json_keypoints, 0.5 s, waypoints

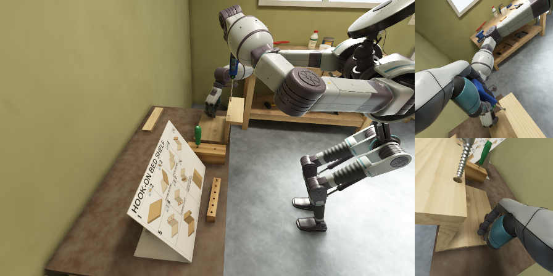R 819 -79 37, 0 1 -100, 53 85 0, 0, tips 19 60 144, 33 58 152, 4 61 153. L 714 -51 368, 1 1 -100, 11 99 1, 35, tips 21 -29 153, 30 -85 154, 6 -84 154. Base. Camera 718 1018 727, 9 -78 -62, -99 -13 1
{"right": {"points": [819.1, -79.6, 156.7, 813.8, -87.4, 36.6, 824.4, -70.4, 36.7], "thumb": [19.1, 59.6, 144.3], "index": [32.6, 58.2, 152.5], "middle": [4.2, 61.3, 153.2]}, "left": {"points": [712.2, -51.9, 488.0, 717.0, -23.7, 368.2, 710.7, -78.5, 367.8], "thumb": [20.8, -28.8, 153.1], "index": [29.9, -85.2, 154.4], "middle": [5.8, -83.5, 154.1]}, "base": [0.0, 0.0, 0.000]}

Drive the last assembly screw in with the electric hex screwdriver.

{"right": {"points": [819.4, -80.4, 147.4, 813.8, -88.4, 27.4, 824.4, -71.4, 27.4], "thumb": [16.7, 47.6, 148.4], "index": [34.6, 66.7, 155.5], "middle": [4.0, 64.5, 155.3]}, "left": {"points": [711.6, -51.0, 479.6, 715.1, -31.3, 359.6, 711.0, -70.5, 359.5], "thumb": [27.6, -74.8, 135.2], "index": [29.6, -55.5, 143.4], "middle": [6.7, -70.7, 149.7]}, "base": [0.0, -0.2, 0.000]}
